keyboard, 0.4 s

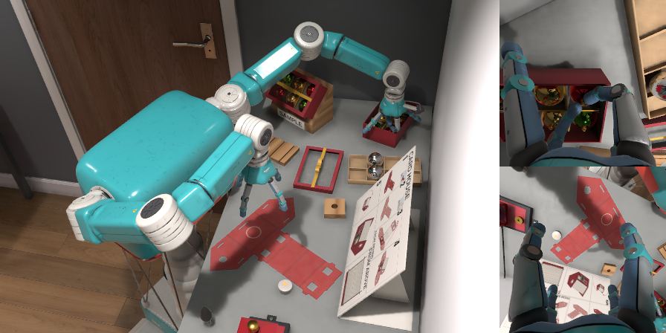R -73 1074 986, 0 100 0, 63 0 78, 126, tips 0 -73 123, 72 0 123, 0 72 123, -72 0 123. L 350 1287 1445, 1 100 0, 20 -1 -98, 9, tips 0 11 111, 94 0 110, 0 -11 112, -93 0 111. Base. Camera 1341, -7 70 71, 100 9 0

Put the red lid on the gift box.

L> a1 r3
